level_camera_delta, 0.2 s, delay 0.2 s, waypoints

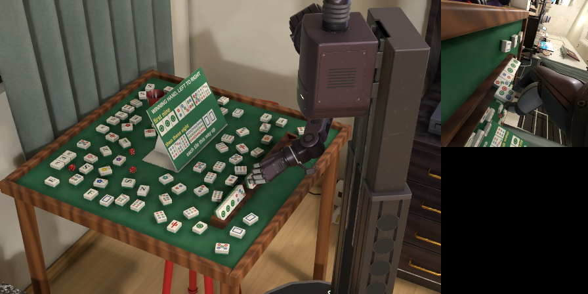R 92 1292 1706, -73 54 41, -49 0 -87, 13, tips 13 21 104, 12 56 105, 5 38 53, -9 36 47, -18 35 43. Base. Camera 1367, 0 57 82, 100 0 0

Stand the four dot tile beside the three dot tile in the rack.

R499503500500500500487t502517495i503482494m500499501r500500500l500499500 B499500500
